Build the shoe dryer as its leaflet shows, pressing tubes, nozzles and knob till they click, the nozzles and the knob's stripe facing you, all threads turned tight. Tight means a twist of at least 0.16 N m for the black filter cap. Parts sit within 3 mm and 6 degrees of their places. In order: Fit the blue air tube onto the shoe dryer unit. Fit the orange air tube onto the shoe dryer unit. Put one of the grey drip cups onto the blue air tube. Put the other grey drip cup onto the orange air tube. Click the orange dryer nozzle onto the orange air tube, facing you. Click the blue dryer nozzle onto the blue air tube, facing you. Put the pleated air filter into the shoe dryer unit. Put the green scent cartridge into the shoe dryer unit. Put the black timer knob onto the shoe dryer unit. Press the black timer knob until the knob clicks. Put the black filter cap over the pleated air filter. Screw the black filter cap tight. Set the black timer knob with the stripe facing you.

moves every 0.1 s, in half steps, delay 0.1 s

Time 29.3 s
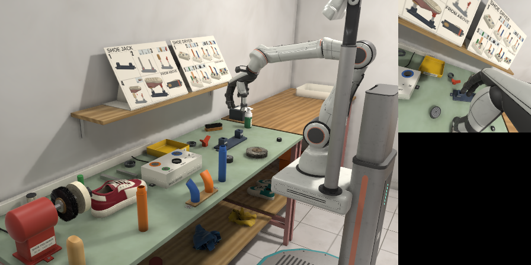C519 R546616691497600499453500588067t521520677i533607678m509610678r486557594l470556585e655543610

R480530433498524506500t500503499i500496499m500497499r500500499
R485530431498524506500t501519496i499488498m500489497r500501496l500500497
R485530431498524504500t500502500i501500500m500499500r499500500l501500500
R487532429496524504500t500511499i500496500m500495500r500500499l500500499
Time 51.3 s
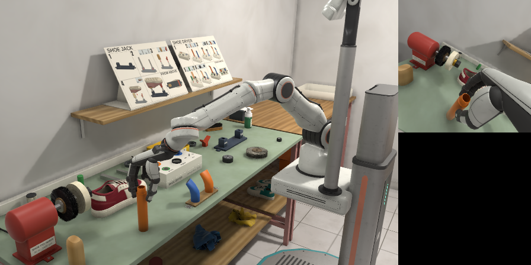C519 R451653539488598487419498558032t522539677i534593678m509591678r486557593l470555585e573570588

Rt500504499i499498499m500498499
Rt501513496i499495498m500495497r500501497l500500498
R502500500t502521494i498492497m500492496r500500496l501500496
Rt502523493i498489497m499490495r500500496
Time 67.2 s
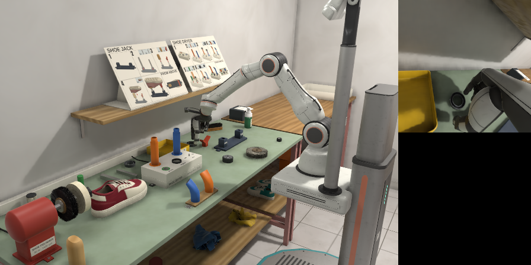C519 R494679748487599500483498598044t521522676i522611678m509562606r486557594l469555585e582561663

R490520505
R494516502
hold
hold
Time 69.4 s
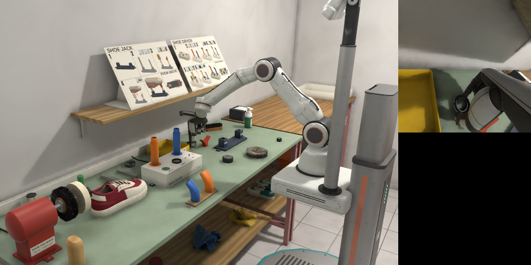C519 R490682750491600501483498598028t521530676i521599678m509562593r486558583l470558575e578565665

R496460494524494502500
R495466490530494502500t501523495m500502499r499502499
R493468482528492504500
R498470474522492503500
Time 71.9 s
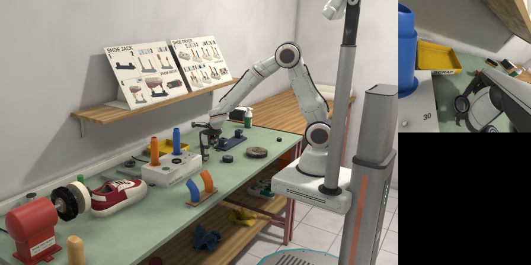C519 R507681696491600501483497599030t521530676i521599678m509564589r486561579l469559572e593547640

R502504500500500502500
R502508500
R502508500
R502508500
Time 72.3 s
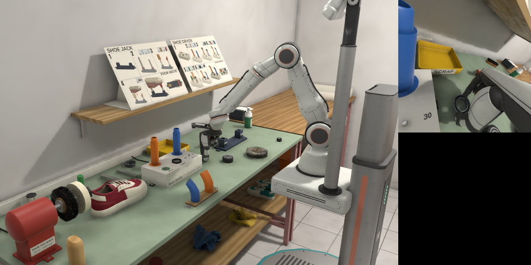C519 R507682696491600501483497598030t521530676i521599678m509564589r486561579l469559572e593547640

R502510498
R502510498
R502498500
hold
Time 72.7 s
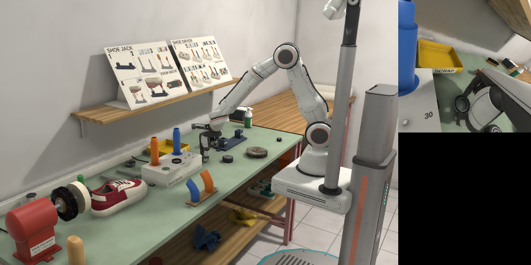C519 R507683696491600501483498599029t520531676i521599678m509564589r486561579l469559572e592547640

hold
hold
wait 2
R504498500t501516497i502485496
Rt500504499i500495499
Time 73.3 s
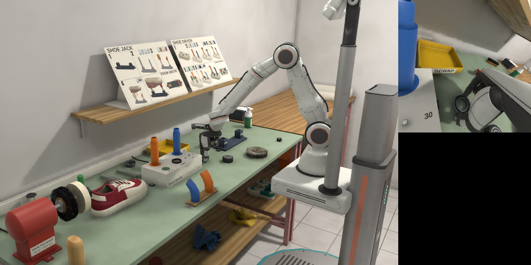C519 R507683696491600501483497599029t520531676i521599678m509564589r486561579l469559572e592547640

Rt500499500i500501500
Rt500499500i500501500
Rt500499500i500502500
Rt500498500i500502500
Rt500494500i500507500m500499503r500499502l500499502
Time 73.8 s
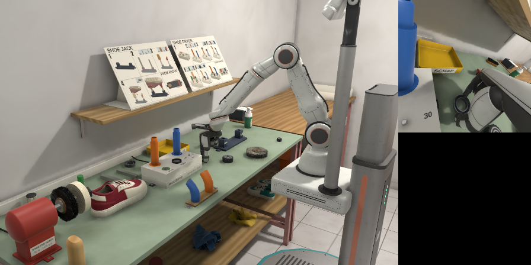C519 R507683696491600501483497599033t520529676i521602678m509564589r486561579l469559572e592547640

Rt501491500i501509500m500499508r500498506l500499504
Rt501493500m500497510r500498505l501497508
Rt501496500m500499510r500498509l501498505
R502496500m500500507r500500506
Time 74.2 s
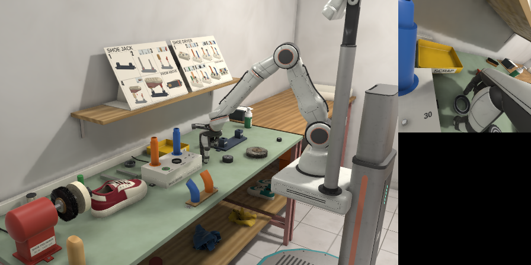C519 R507683696491600501483497599044t521521676i522611678m509561599r486559585l469557578e592547640

R504486500498498502500m500501505r500501505l500500502
R504474502496498502500t500501500r500500503l500500502
R508460507490494503500l500500502
R511454511484488507500r500499502l501500502
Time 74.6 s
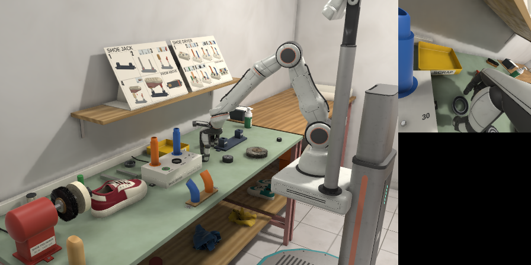C519 R507680696490599499482499598045t521520676i522612678m509562605r486559591l469556581e594546640

R513458513481486509500t500501500r500499502l501500502
R511466515479486509500l501500502
R509474513479486511500l500500502
R507480513483486511500l500499502
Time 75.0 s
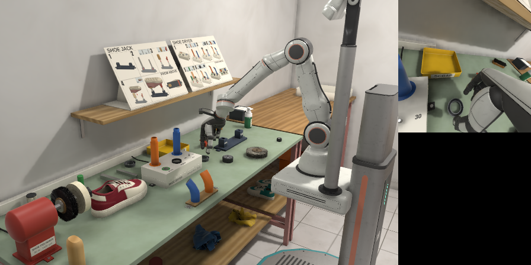C519 R509671698485597483471512595044t521521676i522612678m509562605r486557594l470556583e604543640

R509484511485488509500
R509486511485490509500
R509488509487490511500
R510492507489490511500
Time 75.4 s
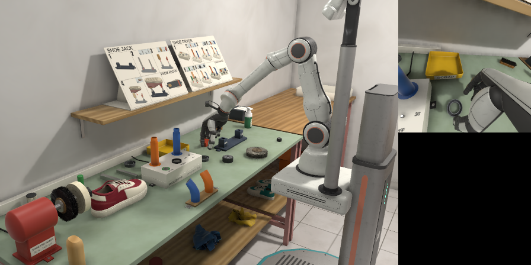C519 R510668700480594471462519590044t521521676i522612678m509562605r486557594l469555585e608542642

R512494507489490513500
R510494505489490515500
R508496501493492516500
R508502497497494516500
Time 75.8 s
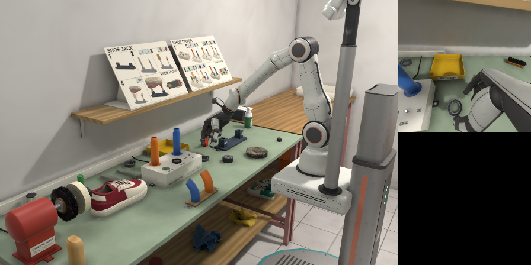C519 R512667701473589463453522586044t521521676i522612678m509562605r486557594l469555585e610542644

R510504497497494518500
R510504497499494518500
R508508495501496518500
R507512492501498518500
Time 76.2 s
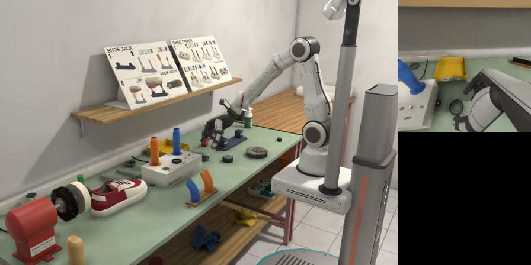C519 R513668700465585461447516583044t521521676i522612678m509562605r486557594l469555585e611542646

R507512492503498516500
R509514491503498518500
R509518489505498520500
R507522488507498520500
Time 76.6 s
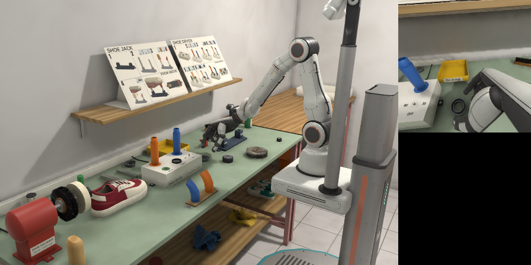C519 R514671698454580461444508582044t521521676i522612678m509562605r486557594l469555585e611542648

R505520490507500516500
R505516492505502512500
R504508496
R502502498500500502500
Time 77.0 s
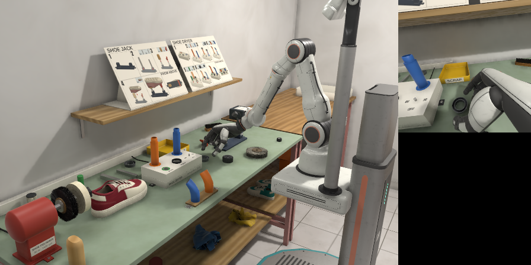C519 R514675697446577465443498582044t521521676i522612678m509562605r486557594l469555585e609544651

hold
hold
hold
R492508501
R484518505
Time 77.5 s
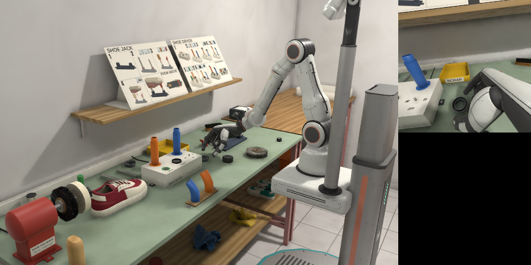C519 R514675697446576465443498582044t521521676i522612678m509562605r486557594l469555585e608544652

R478530505
R478534503
R486530499
R492520497
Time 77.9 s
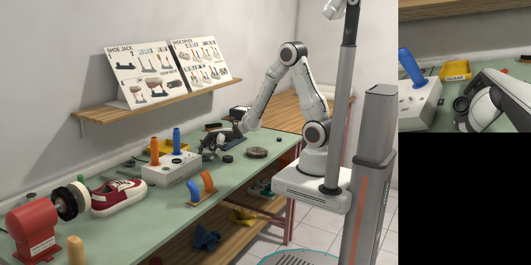C519 R509682698446576464443498582044t521521676i522612678m509562605r486557594l469555585e602548657

R498510498502500500500
hold
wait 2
Rt498503501i500497500
Rt498509501i500492500
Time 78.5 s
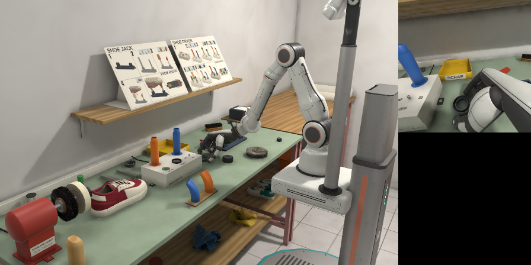C519 R509684697446576464443498582044t523522676i522612678m509562605r486557594l469555585e600549659

Rt498512500i500488500
Rt498513500i500488500
Rt497513499i499488500
Rt497504499i500497499
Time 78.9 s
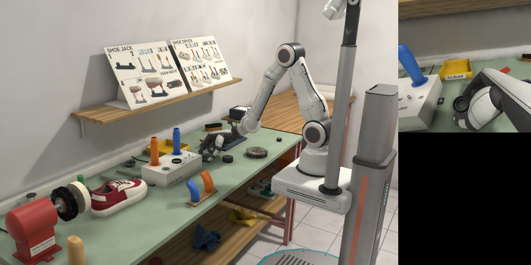C519 R509684697446576464443498582032t524529677i522601678m509562605r486557594l469555585e600549659

Rt498512497i501489497m500500497r500500497l501501497
Rt499520495i503482495m500499495r500500496l501501496
Rt499522495i503480495r500500496
Rt498523495i502479495m500500495r500500496l501501496
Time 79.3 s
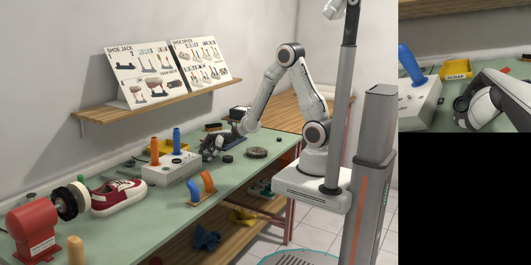C519 R508684697446576465443498582030t525530677i521600678m509562602r486557591l470556582e600549659

Ri502479495m500500495r500500496
Rr500500496l501501497
Rm500500496r500501496l500501497
R502500500m500500496r499501496l500501497
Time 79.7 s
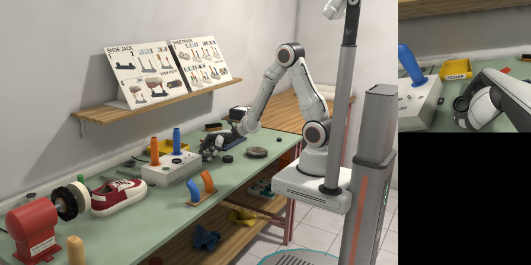C519 R508684697446576465443498582029t524530677i521599678m509561596r486557586l470557578e600549659

R502486500
R504468502m500501497r499501496l500501497
R505442512
R504424524m500502498r500502498l500501498
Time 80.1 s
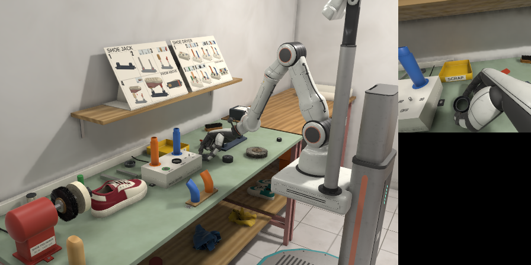C519 R509681698446577465443497582029t522530677i521599678m509562592r486558582l469559574e602548657

R505412540
R507410549t501522495m500501498r500502499
R507410553
R506408555
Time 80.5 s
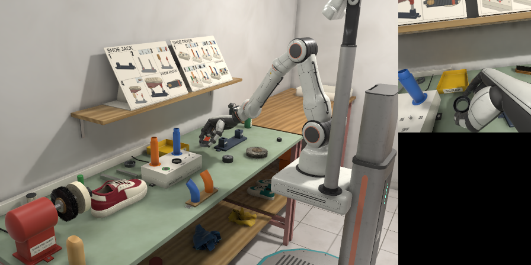C519 R510663705446577465443497582030t522530677i521599678m509564590r486560580l469560573e611543649

R507408553
R507408549
R507414543
R507424541
